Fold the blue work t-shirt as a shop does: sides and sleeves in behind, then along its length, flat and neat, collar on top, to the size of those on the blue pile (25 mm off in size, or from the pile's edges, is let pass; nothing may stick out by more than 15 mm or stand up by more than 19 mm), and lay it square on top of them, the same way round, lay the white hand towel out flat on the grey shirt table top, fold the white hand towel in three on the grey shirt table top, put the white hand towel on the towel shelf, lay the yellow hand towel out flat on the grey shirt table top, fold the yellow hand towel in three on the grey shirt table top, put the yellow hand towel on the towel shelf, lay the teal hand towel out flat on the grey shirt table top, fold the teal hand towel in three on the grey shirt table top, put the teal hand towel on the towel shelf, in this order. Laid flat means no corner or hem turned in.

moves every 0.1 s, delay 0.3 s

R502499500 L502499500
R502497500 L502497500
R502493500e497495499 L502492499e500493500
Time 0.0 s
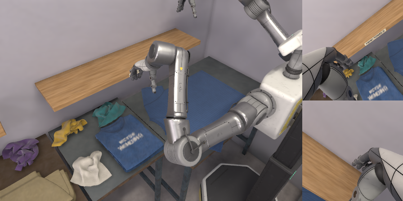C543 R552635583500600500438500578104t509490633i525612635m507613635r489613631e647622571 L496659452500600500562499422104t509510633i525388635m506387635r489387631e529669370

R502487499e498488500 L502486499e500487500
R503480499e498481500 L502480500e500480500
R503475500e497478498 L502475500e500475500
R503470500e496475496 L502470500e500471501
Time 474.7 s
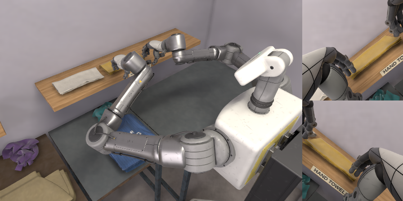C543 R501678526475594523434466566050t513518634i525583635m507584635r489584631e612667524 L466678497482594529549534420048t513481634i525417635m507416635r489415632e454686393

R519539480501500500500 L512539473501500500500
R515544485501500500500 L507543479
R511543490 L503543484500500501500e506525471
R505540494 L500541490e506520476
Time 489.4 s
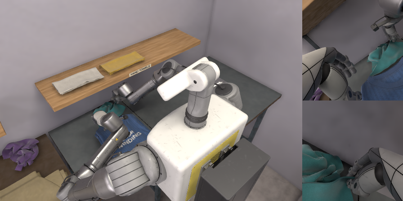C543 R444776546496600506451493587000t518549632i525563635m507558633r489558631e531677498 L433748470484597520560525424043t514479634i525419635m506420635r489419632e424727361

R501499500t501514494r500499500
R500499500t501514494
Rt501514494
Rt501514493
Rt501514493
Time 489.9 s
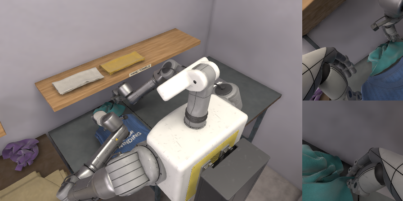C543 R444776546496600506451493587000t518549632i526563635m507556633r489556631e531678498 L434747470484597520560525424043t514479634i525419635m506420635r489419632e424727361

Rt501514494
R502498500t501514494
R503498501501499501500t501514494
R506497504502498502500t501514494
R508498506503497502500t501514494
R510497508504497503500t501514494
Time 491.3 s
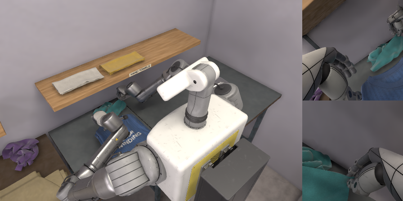C543 R451774554488598516443480580000t519549632i526563635m507556633r489556631e544681503 L434748470484597520560525424043t514479634i525419635m506420635r489419632e424727361

R512499510501495501500t501514494r500499500e511506501
R512499509502496501500t501514494e511509500
R510499508502497502500t501515494i498485495e509509499
R508498506501498502500t501515494e506507499
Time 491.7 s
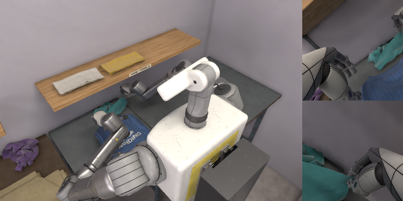C543 R456773559485597518439477576000t519549632i525563636m507556633r489556631e550682504 L434747470484597520560525424043t514479634i525419635m506420635r489419632e424727361

R506498504500498501500t501515493m500498499e503506499
Rt501516493m500497499r499499500
Rt501516493
Rt501516493r500499500
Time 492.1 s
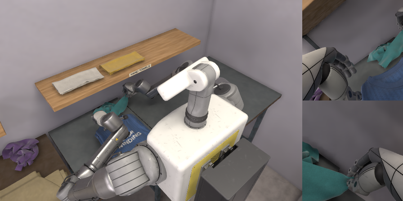C543 R459773562482597519437474573000t518549632i526563636m507555633r489555631e554684505 L434747470484597520560525424043t514479634i525419635m506420635r489419632e424727361

Rt501516493i496484494
Rt501516493
Rt501516493
Rt501516493
Rt501516493
R499498499t501516493
Rt501516493
Rt501516493
R501499498t501516493
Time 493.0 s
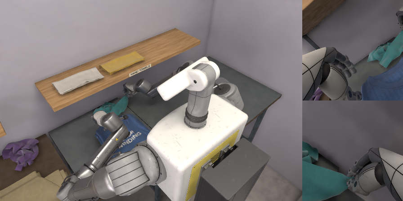C543 R459773562482597518437474573000t518549632i526562636m507554633r489554631e554684505 L434748470484597520560525424043t514479634i525419635m506420635r489419632e424727361

Rt501516493 L501499501
R501499499t501516493 L502500506
Rt501516493 L503501514500499500500t500499500
Rt501516493 L505503523t500495500i500502500m500501500
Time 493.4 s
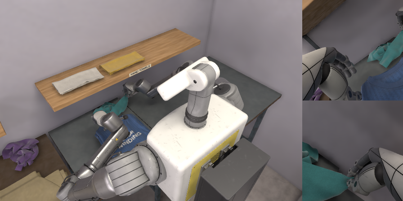C543 R459773562482597518437474573000t518549632i526562636m507554633r489554631e554684505 L434748471484597520560525424043t514479634i525419635m506420635r489419632e424727361

Rt501516493 L505505530501498501500t500500501i500499500m500499500
Rt501516493 L504507533t500497500i500502500m500501500
Rt501516493 L503508534501498501500t500502500i500500501r500501500
Rt501516493 L502508533501498500500i500501500m500501500e511494530
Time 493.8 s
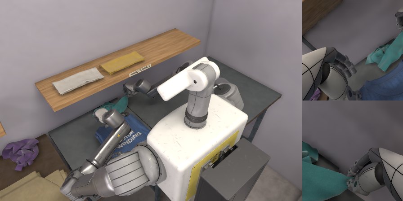C543 R459773562482597518437474573000t518549632i526562636m507554633r489554631e554684505 L435749480483597519561526425040t514477634i525420635m506420635r489419632e427727370

Rt501516493 L501508531501498500500t500501500m500499500e511493529
Rt501516493 L499509530501497500500m500500501e512492528
Rt501516493 L498510531501497500500t500498500i500501500r500501500
Rt501516493 L497511531500496499500t500494499i500503500m500502500
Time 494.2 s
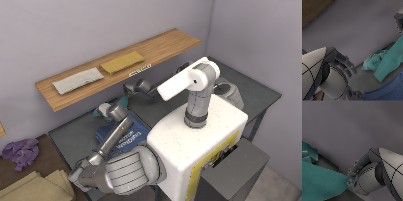C543 R459773562482597518437474573000t518549632i526562636m507554633r489554631e554684505 L436753494483597519563526427041t514478634i525421635m506420635r489420632e433725381

Rt501516493 L496512530500496499500t500499500i500499500
Rt501516493 L495512527500496499500t500502500i500499500
Rt501516493 L496510521500497499500
Rt501516493 L497507514500498500500
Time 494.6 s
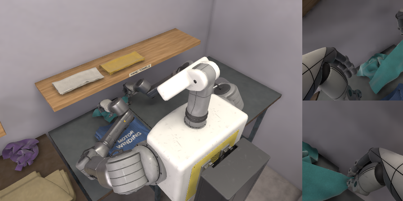C543 R459773562482597518437474573000t518549632i526562636m507554633r489554631e554684505 L435758507483597517567524430036t515474634i525422635m506421635r489420632e439722393

Rt501516493 L498503507501499500500m500499500
Rt501516493
Rt501516493
Rt501516493
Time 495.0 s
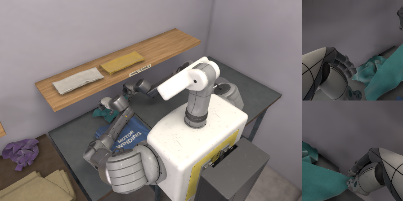C543 R459773562482597518437474573000t518549632i526562636m507554633r489554631e554684505 L433762514483597516570523432040t514477634i525421635m506422635r489420632e444719400

Rt501516493 L500499499
R500498498501500500500t501516493
R500496496502500501500t501516493
R501492495503499502500t501516493
R502489494503499503500t501516493
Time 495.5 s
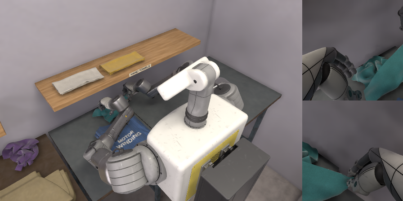C543 R459773562482597519437474573000t518549632i526562636m507554633r489554631e555684505 L433762514483597517570524433040t514477634i525421635m506421635r489420632e444719400

R502486493504499504500t501516493
R502486493505498505500t501516493
R502486493505498505500t501516493
R501486493505498505500t501516493
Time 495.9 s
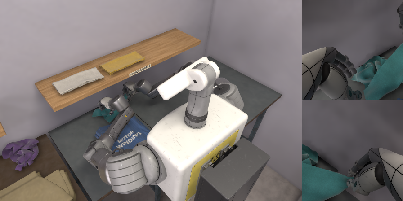C543 R459769560478595523437468571000t518549632i526562636m507554633r489554631e559684506 L433762514483597517570524433040t514477634i525421635m506421635r489420632e444719400

R500486492505498505500t501516493
R501486492505499505500t501516493
R501488493504499504500t501516493
R501491495503499503500t501516493
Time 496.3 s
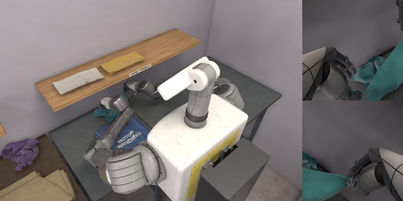C543 R460764558471591529437459566000t518549632i526562636m507554633r489554631e566686506 L433762514483597517570524433040t514477634i525421635m506421635r489420632e444719400

R500494497t501516493
R500497497t501516493
Rt501516493
Rt501516493
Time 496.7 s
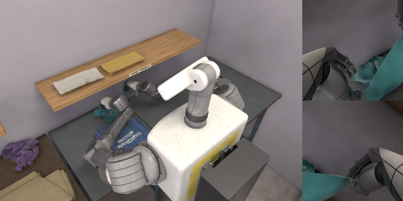C543 R460760556467589533439454564000t518549632i526563636m507554633r489554631e569687506 L433762514483597517570524433040t514477634i525421635m506421635r489420632e444719400

Rt501516493
Rt501516493 L500500499r500501500
Rt501516493 L500501501t500495500i500502500m500502500
Rt501516493 L499504503500501499500t500500501i500500501m500501500r500502500
Rt501516493 L498508505501502498500t500500501i500499500
Rt501516493 L498511507502502498500t500494499i500504500m500503500r500503500
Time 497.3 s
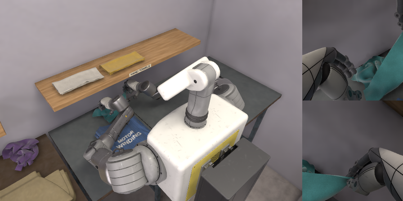C543 R460760556467589532439454564000t519549632i526563636m507554633r489554631e569687506 L433762515483597517570524433039t514476634i525421635m506421635r489421632e444719400

Rt501516493 L498512509502502497500t500498500i500503500m500501500
Rt501516493 L497511508501503497500t500498500i500505500m500504500r500503500
Rt501516493 L496509505500502496500t500495499i500502499m500502499
Rt501516493 L496508502499502494500t500499500i500501500m500501500
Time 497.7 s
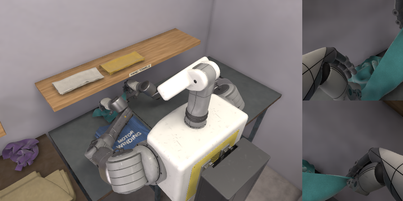C543 R460760556467589532439454564000t519549632i526563636m507554633r489554631e569687506 L433767518486597518569523431032t515472634i525424635m506424635r489424632e446718402

Rt501516493 L497507502498502493500t500499500i500501500
Rt501516493 L497507502497502493500t500495499i500504500m500501500r500501500
Rt501516493 L498506502497502493500t500501500i500501500m500502500e501489511
Rt501516493 L498505501497501494500t500497500i500501500m500501500r500504500e500489511
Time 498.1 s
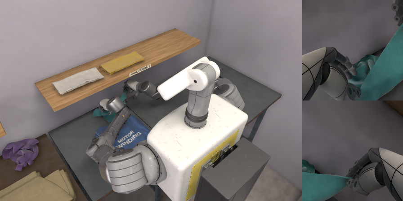C543 R460760556467589532439454564000t519549632i526563636m507554633r489554631e569687506 L432771520494598517568516429029t515471634i525426635m506425635r489426632e446717404

Rt501516493 L497505500497501494500t500503500i500499500m500501500r500501500e502490510
Rt501516493 L498507500496501493500t500501500m500500501r500501500e505491511
Rt501516493 L498508500496501493500m500501500r500499500e508490513
Rt501516493 L498510499496501494500
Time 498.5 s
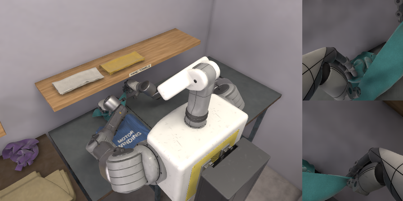C543 R460760556467589532439454564000t519549632i526563636m507554633r489554631e569687506 L431775521504599512568506427025t515469634i525428635m506427635r489429632e446714407

Rt501516493 L499508499497500495500
Rt501516493 L500506499497500496500r500501500
Rt501516493 L500504498t500495500i500502500m500501500r500504500
Rt501516493 L500501498499500499500t501491498i500505499m500503499
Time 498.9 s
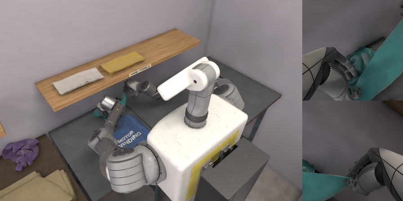C543 R460760556467589532439454564000t519549632i526563636m507554633r489554631e569687506 L431779522513599506567496426026t515470634i525428635m506428635r489428632e449710411

Rt501516493 Lt501489497i500506498m500503499r500504500
Rt501516493 Lt500495499i500504500m500503500
Rt501516493 Lt499501501i500500501m500501501
Rt501516493 Lt499504502i500498501r500502500
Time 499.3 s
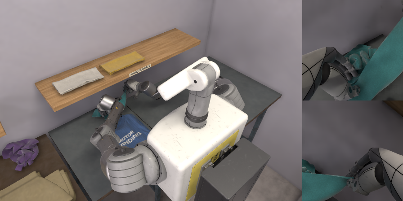C543 R460760556467589532439454564000t519549632i526563636m507554633r489554631e569687506 L431780522515599504567493426015t517462632i525432634m506430634r489432632e450709413

Rt501516493 Li500499500m500501500r500503500
Rt501516493 Lm500502500
Rt501516493 Lt499501500
Rt501516493
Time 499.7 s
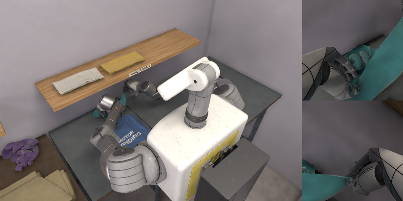C543 R460760556467589532439454564000t519549632i526563636m507554633r489554631e569687506 L431780522515599504567493426016t516464634i525432635m506431635r489435632e450709413

Rt501516493 L500499498t499502500i500499500m500499500r500499500
Rt501516493 L499500499501500501500t499503500r500496500
Rt501516493 L498500500502500501500t499506501i500495501m500495501r500491500
Rt501516493 L497500500502500501500t499503501i500498501m500498501r500494500
Rt501516493 L497499500502500502500t499505500i500495500m500494500r500494500
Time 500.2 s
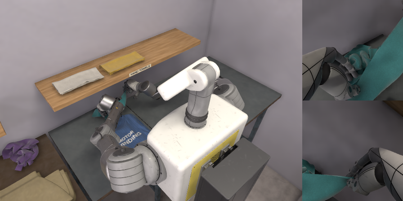C543 R460760556467589532439454564000t519549632i526563636m507554633r489554631e569687506 L431780522514599505567494426018t516466634i525432635m506432635r489435632e451709413

Rt501516493 L497498500502500502500t500501500i501500500m500498500r500499500
Rt501516493 L497498500502500502500t500503500i500497500m500494500r500497500
Rt501516493 L498498500t500501500i500499500m500498500r500499500
Rt501516493 L499498500t499504500i500495500m500496500r500496500
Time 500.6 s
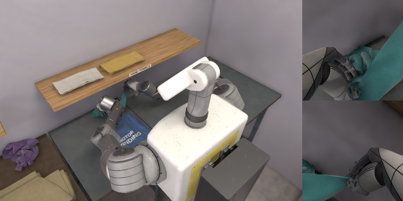C543 R460760556467589532439454564000t519549632i526563636m507554633r489554631e569687506 L429781523512599507567497426028t515471634i525428635m506427635r489427632e451709413

Rt501516493 L499498499501500501500t499507500i500493500m500495500r500493500e502494505
Rt501516493 L499496498t499509500i500490500m500492500r500490500
Rt501516493 L500492497t500501500i499500500m500501500r500500499
Rt501516493 L502488495500500499500t500501500i500499500m500499500r500500499
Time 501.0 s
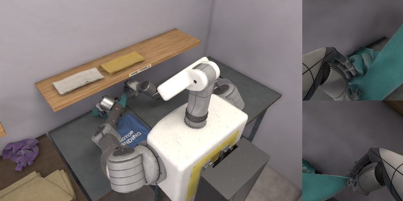C543 R460760556467589532439454564000t519549632i526563636m507554633r489554631e569687506 L428781524511599508567499426037t514475634i525423635m506422635r489422632e452708414

Rt501516493 L505487493499500498500t500499500i500502500m500501500r500502500
Rt501516493 L506489492498500498500
Rt501516493 L507493491497500497500
Rt501516493 L506496494
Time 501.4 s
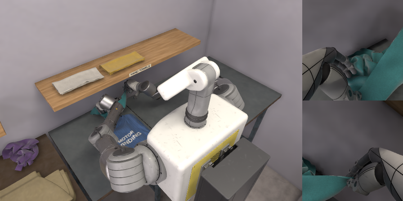C543 R460760556467589532439454564000t519549632i526563636m507554633r489554631e569687506 L429777524511599508567499426042t514479634i525420635m507420635r489420631e448709412

Rt501516493 L502498496
Rt501516493
Rt501516493
Rt501516493
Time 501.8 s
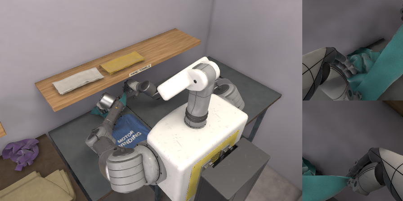C543 R460760556467589532439454564000t519549632i526563636m507554633r489554631e569687506 L431776522514599506567495426042t514479634i525421635m507420635r489420631e446709410

Rt501516493
Rt501516493
Rt501516493 L500498497
Rt501516493
Rt501516493
Rt501516493
Rt501516493
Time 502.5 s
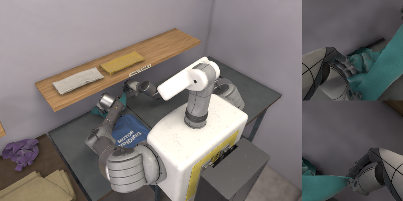C543 R460760556467589532439454564000t519549632i526563636m507554633r489554631e569687506 L431776521514599506567495426042t514479634i525421635m506420635r489420631e446710410

Rt501516493 L501500499499500499500t500497500i500502500m500502500r500502500
Rt501516493 L502504499t500495499m500501500
Rt501516493 L502507499499500499500t500499500i500501500r500501500
Rt501516493 L502508498498500499500t500499500r500501500
Rt501516493 L501506498t500493499i500504500m500502500r500505500
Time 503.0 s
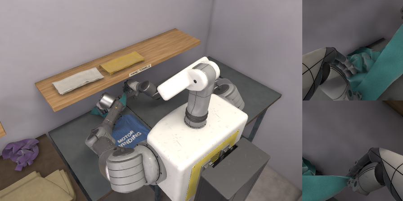C543 R460760556467589532439454564000t519549632i526563636m507554633r489554631e569687506 L431776521515599505567494426039t514477634i525422635m506421635r489421631e447709411

Rt501516493 L501505498499500499500t500499500i500501500r500501500
Rt501516493 L500503498
Rt501516493
Rt501516493
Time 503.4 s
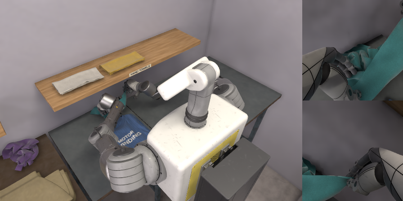C543 R460760556467589532439454564000t519549632i526563636m507554633r489554631e569687506 L432780522516599503567491426032t515472634i525424635m506422635r489425631e450708413

Rt501516493 Lt500501500m500500501
Rt501516493
Rt501516493 L501498497501500500500
Rt501516493 L501496497502500502500
Rt501516493 L501492497503500504500t500501500i500499500m500499500r500499500
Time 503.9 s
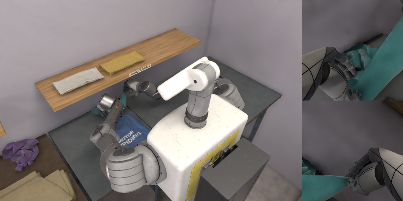C543 R460760556467589532439454564000t519549632i526563636m507554633r489554631e569687506 L431780522516599502567491426035t514475634i525424635m506424635r489423631e450708414

Rt501516493 L501488496505500507500
Rt501516493 L501483495506500510500
Rt501516493 L503480494508500513500
Rt501516493 L504478491509499514500
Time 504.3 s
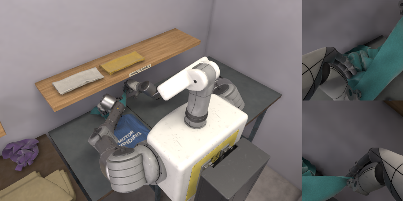C543 R460760556467589532439454564000t519549632i526563636m507554633r489554631e569687506 L431778522511599507567498426037t514476634i525423635m506423636r489422631e447711410

Rt501516493 L507478486509499515500
Rt501516493 L508476481508500514500e488511480
Rt501516493 L509476477505501510500e485509479
Rt501516493 L509476472503501506500e484508478
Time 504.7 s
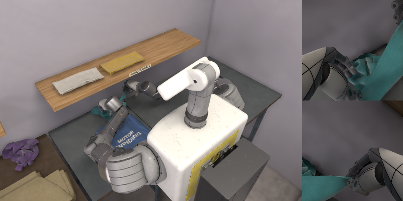C543 R460760556467589532439454564000t519549632i526563636m507554633r489554631e569687506 L432769519491598518566520428037t514476634i525423635m506423636r489422631e443717402

Rt501516493 L511476466502501505500e484510475
Rt501516493 L511476462501502504500e484509473
Rt501516493 L510477459e485508473
Rt501516493 L507478460499502500500e485505474
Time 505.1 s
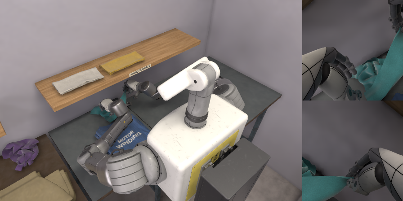C543 R460760556467589532439454564000t519549632i526563636m507554633r489554631e569687506 L436759508480595525562532429037t514476634i525423635m506423636r489422631e436721391

Rt501516493 L504481461e486504475
Rt501516493 L502485463498501499500e487503476
Rt501516493 L502486464498501499500e488502478
Rt501516493 L503488468498502499500
